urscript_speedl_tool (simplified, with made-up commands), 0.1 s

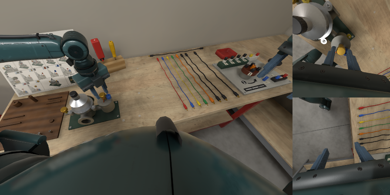R 364 215 212, 0 100 -1, -32 1 95, 75. L -194 364 298, 1 100 0, 68 -1 74, 32. Base. Head 8 53. Camera 1317, 0 80 60, 100 0 0

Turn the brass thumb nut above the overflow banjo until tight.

right: speedl(in_tool([0.000, 0.000, 0.000, 0.00, 0.00, 0.00]), a=5)
right: rq_move(81)
left: speedl(in_tool([0.000, 0.000, 0.000, 0.01, -0.01, -2.07]), a=5)
left: rq_move(181)
set_base([0.000, 0.000, 0.00])
set_head([0.00, 0.00])
